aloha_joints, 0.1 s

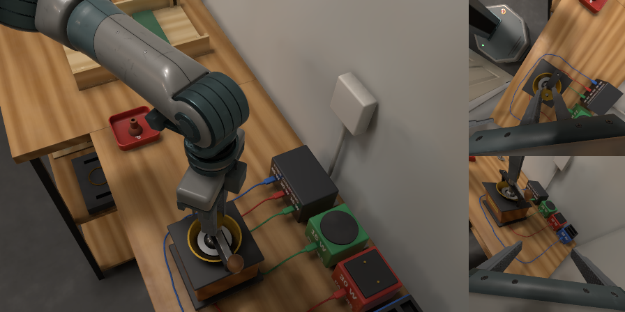R joints -4 2 10 115 29 -68 114, 579 -231 165, 71 31 -63, 65 -64 42, 128. L joints 59 14 -77 82 60 -90 21, 613 22 183, 0 0 -100, 68 73 0, 27. Torso joints 930. Camera 503 -313 831, 23 55 -80, 93 -36 2
[1.037, 0.247, -1.339, 1.430, 1.048, -1.574, 0.371, 0.21, -0.070, 0.030, 0.179, 2.012, 0.515, -1.187, 1.998, 1.00, 0.930]

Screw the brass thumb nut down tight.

[1.090, 0.254, -1.424, 1.427, 1.111, -1.519, -0.202, 0.00, -0.069, 0.030, 0.179, 2.010, 0.515, -1.186, 1.998, 1.00, 0.930]
